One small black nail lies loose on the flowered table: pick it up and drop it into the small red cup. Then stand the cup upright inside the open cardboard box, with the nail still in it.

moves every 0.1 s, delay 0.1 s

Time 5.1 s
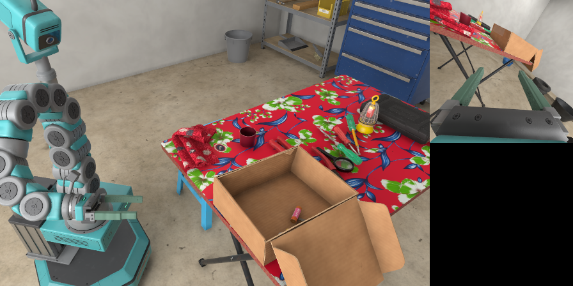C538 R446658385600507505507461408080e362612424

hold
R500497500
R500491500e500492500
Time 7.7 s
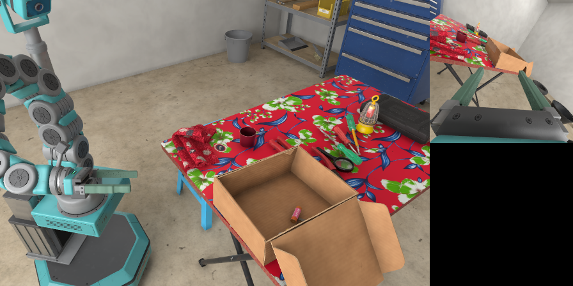C538 R446635385600507505507461408080e348594422

Re484511498
Re484512497
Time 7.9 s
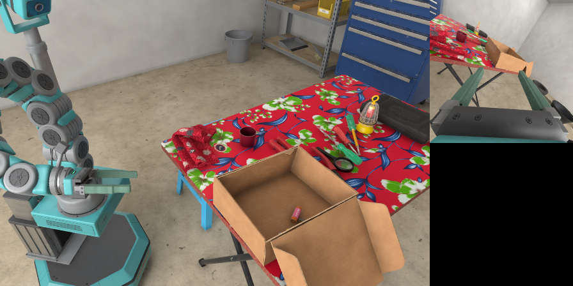C538 R446635385600507505507461408080e344596421

Re485512497
Re487512497
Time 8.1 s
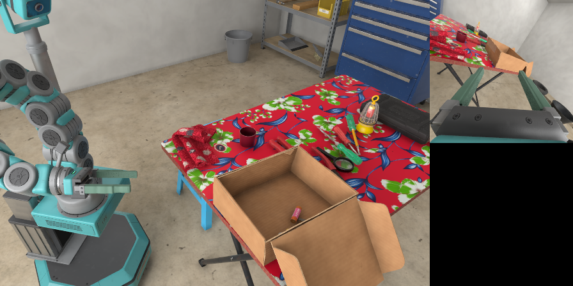C538 R446635385600507505507461408080e341599420

Re488512497
Re488512497
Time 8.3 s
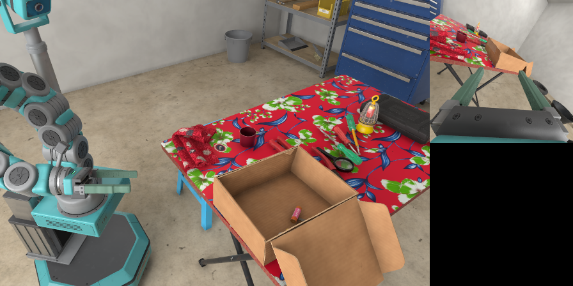C538 R446635385600507505507461408080e338602420

Re489512498
Re490512498
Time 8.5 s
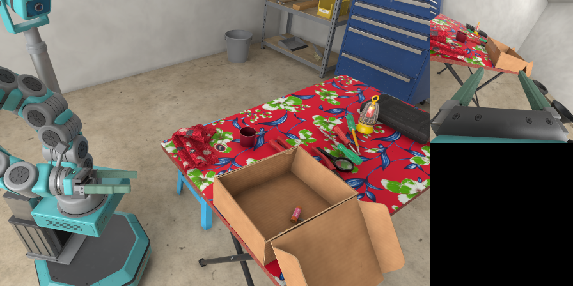C538 R446635385600507505507461408080e335605419

Re491512498
Re492512498
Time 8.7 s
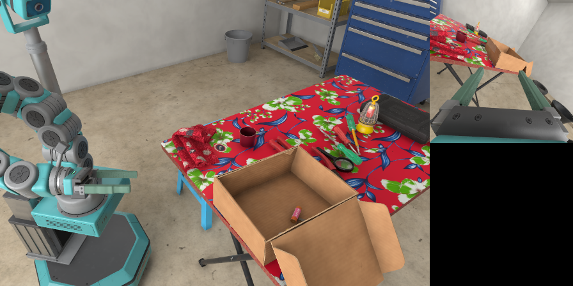C538 R446635385600507505507461408080e333607418

Re493512498
Re493512498
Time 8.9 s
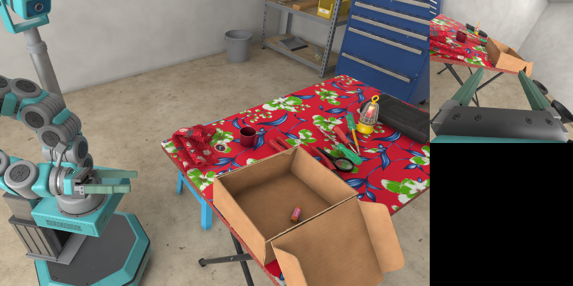C538 R446635385600507505507461408080e331610417

R503498500499500500460e495510497
R508494501496500500460e500505497
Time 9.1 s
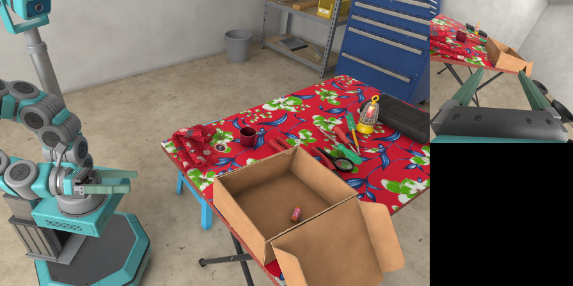C538 R446635385600507505507461408080e329613417

R516489502490500502460e506498498
R523484503482501503500e512492499
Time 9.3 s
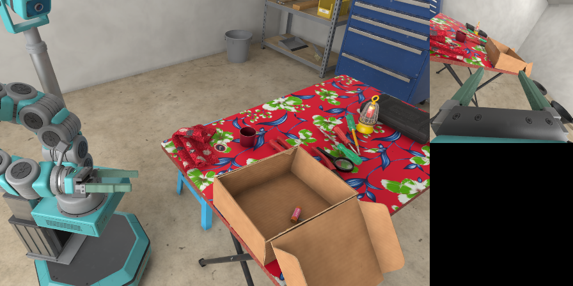C538 R447633386600507505507459409080e329614416

R527482505474501502500e515489500
R528482508469500503460e516487501
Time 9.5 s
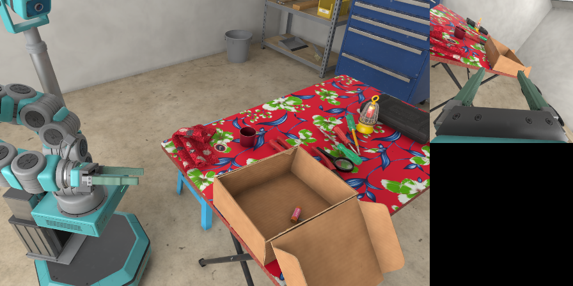C538 R452630386599510504509448415070e332612416

R527482510466500504460
R526484512465499504467
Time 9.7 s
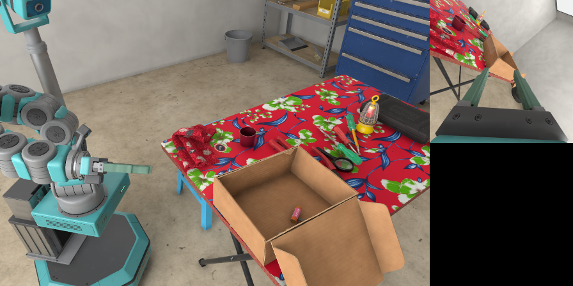C538 R458626388599513502511430430052e336609416

R525487515465498505500
R524489516465498505500
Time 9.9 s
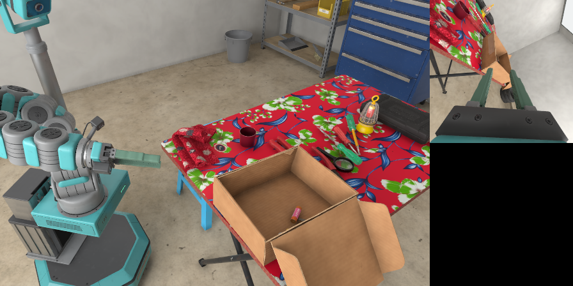C538 R465622392598518499515411456030e342602417

R523490518465497505500
R521491520466497506500
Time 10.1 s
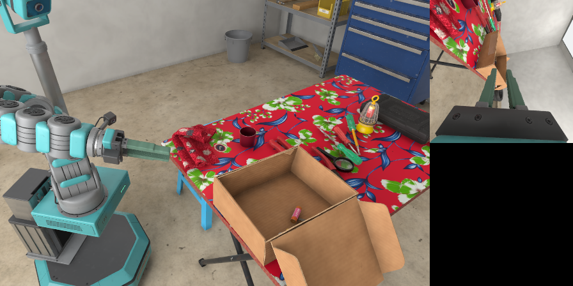C538 R469620395598521496519405475019e344600418

R519494523466496507500
R517497525466495507500
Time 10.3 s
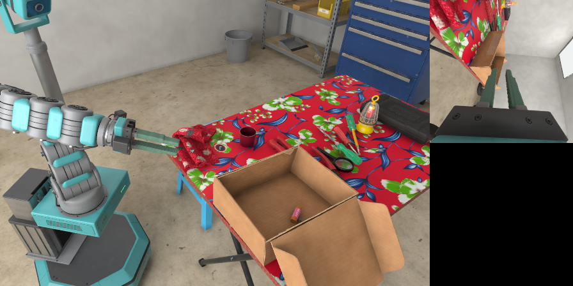C538 R474618399597524493524403501019e348595421

R516499527467494508500
R514499527467494508500
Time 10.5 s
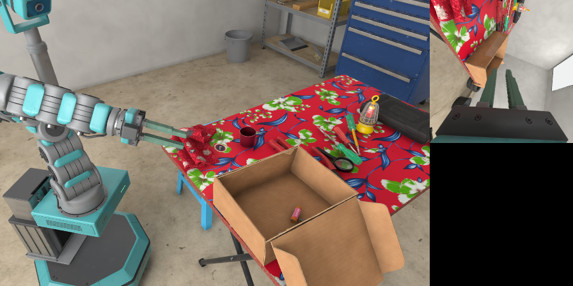C538 R478618406595528490530410533019e354587429

R513500527467493509500
R513502527468492510500
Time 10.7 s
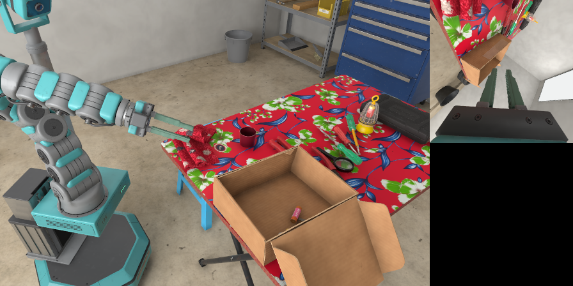C538 R481617411594530487533420550019e356585433

R514502526468491510500
R514502526469491510500
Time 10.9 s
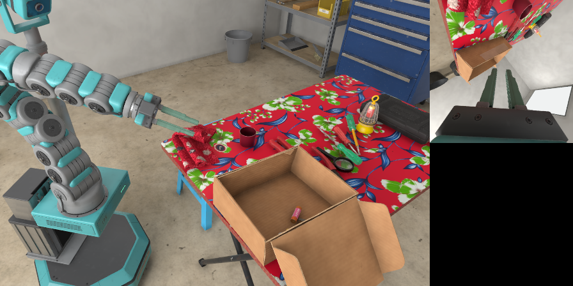C538 R484617417593534485535438570019e360581440

R514502525469491510500
R515501525469490511500
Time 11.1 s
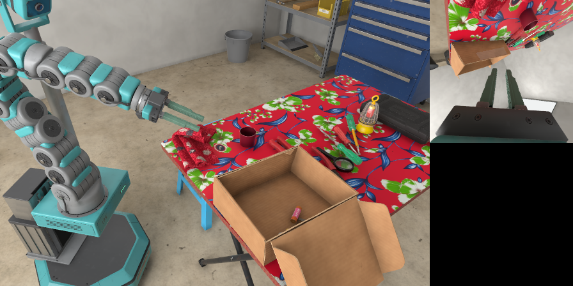C538 R487618422591538482533459585019e365579448

R515500525469489512500
R514502525470489512500
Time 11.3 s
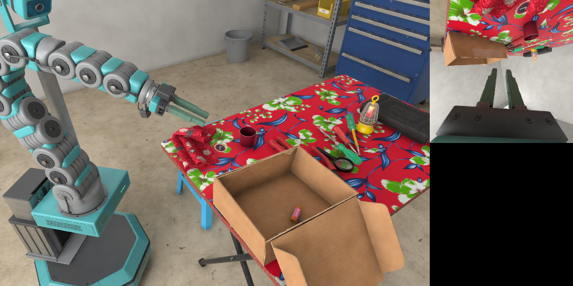C538 R490618428589541480529484594019e369578455

R514503525470488513500e518498518
R515502525470487513500e518497512
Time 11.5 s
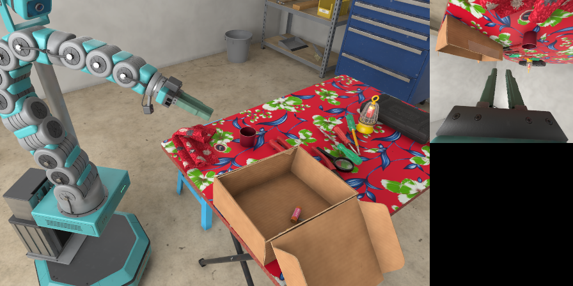C538 R493619434587544477521509597019e373577461

R515501524471487513500e519496510
R515502524472487514500
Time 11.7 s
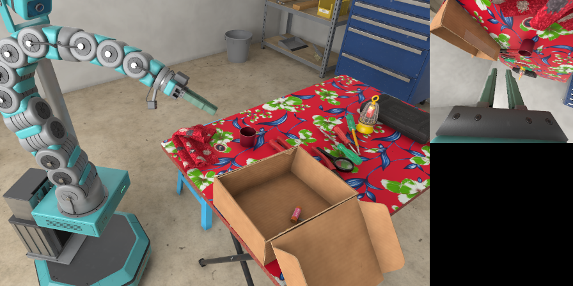C538 R496619440585547475510533594019e377577464

R516502525472486514500
R516501526472486514500
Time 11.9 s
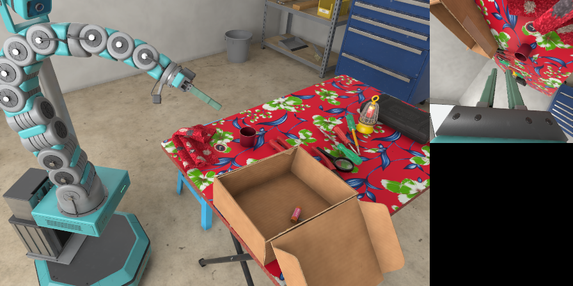C538 R500620447581551472492557582019e384576467

R517502526473485515500
R517502526473485515500
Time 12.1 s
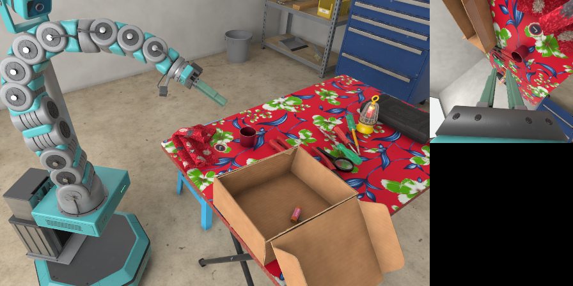C538 R504620453579553469477572566019e390575470

R516503525474485516500
R516502527474484516500
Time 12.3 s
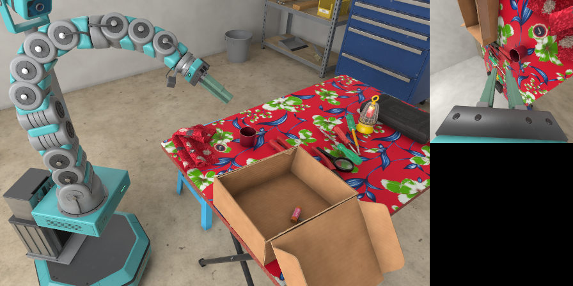C538 R507621457577556468465578552019e393575471

R516504526475483516500
R517504526475483517500
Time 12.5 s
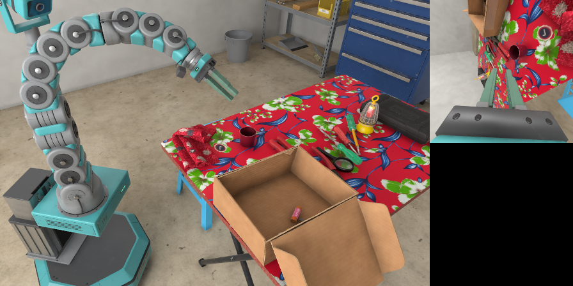C538 R510621463573559465450581530019e400575474

R516506525475482517500
R516507526476481517500
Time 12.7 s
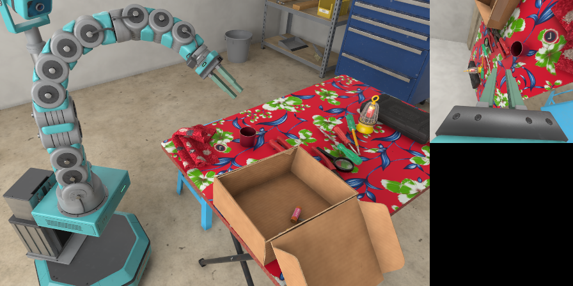C538 R514622469570561463437577508019e407575477

R515508526477482517500
R514512525477482518500
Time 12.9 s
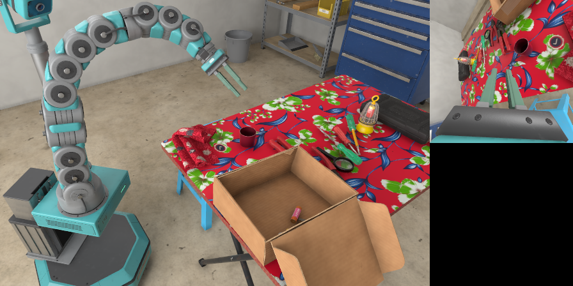C538 R519624476566564461426564479019e417578483

R513515522478480518500
R511520518478480519500
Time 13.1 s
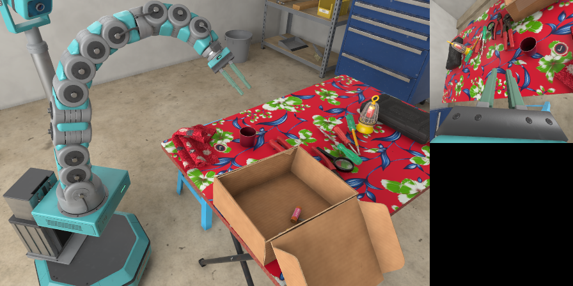C538 R521627481563566459423552464019e420579485

R509523515479480518500
R507528514481481518500
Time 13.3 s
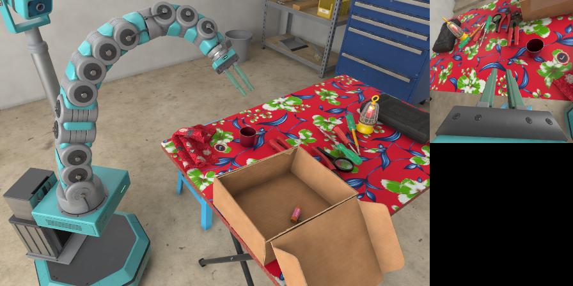C538 R524631485560568458424533445019e426582489

R504529510485484515500
R504531508490490510500
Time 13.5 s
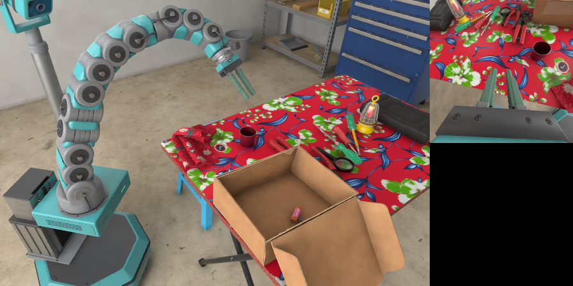C538 R526637488557570456429514431019e431585493

R502526504495495505500
R500520502
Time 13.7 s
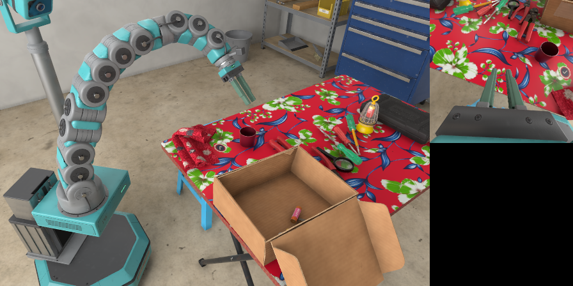C538 R527646490554571454435500424019e434589496

R499511500
R499504500
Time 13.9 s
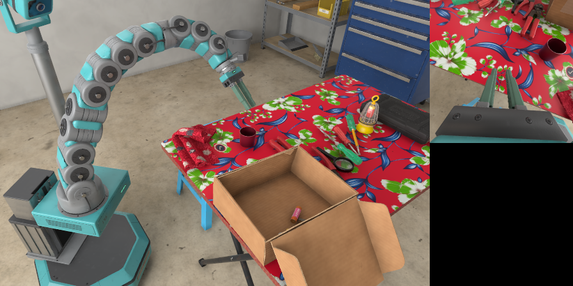C538 R527649491554571454436499423019e434590496

hold
hold
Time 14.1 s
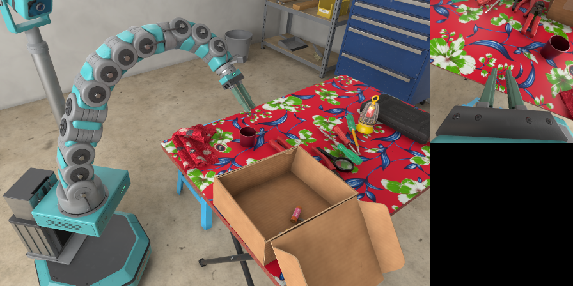C538 R527651491554571454436499423019e435590496

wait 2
R499498499
R499497499
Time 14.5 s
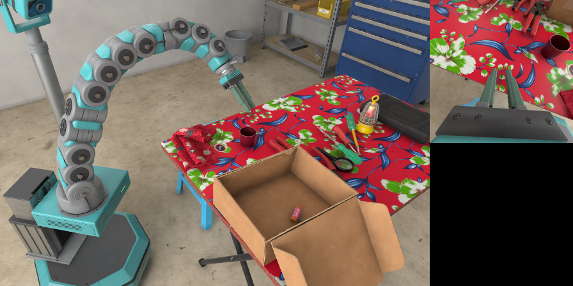C538 R527651491554571455436500423019e435590496

hold
hold
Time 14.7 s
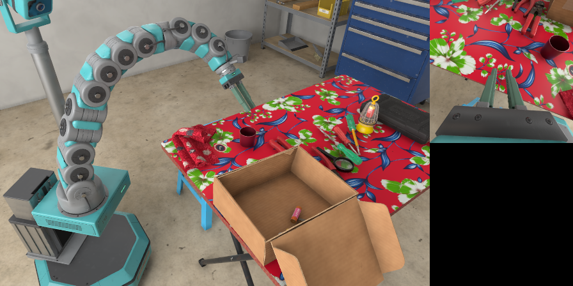C538 R527650491554571455436500423019e435590496

hold
R498499499
R497501500500501500500
R497503500500502500500
